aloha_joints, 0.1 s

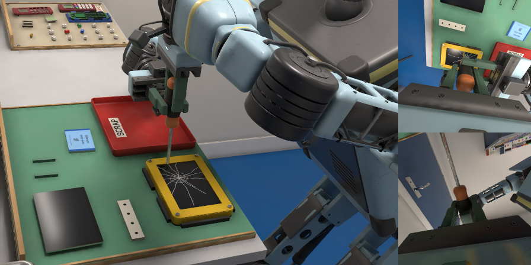R joints 77 49 -56 120 -42 33 -64, 426 -27 213, -2 100 1, -100 -2 3, 31. L joints 136 10 -86 95 108 -96 87, 428 -25 229, -1 0 -100, 0 -100 0, 33. Torso joints 387. Base. Camera 758 813 708, -36 -78 -52, -93 35 13
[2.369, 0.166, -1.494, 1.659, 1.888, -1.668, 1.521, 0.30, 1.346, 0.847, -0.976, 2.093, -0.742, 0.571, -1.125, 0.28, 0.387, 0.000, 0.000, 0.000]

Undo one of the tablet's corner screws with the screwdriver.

[2.369, 0.166, -1.493, 1.659, 1.888, -1.668, 1.521, 0.01, 1.346, 0.847, -0.976, 2.093, -0.741, 0.571, -1.125, 0.00, 0.387, 0.000, 0.000, 0.000]
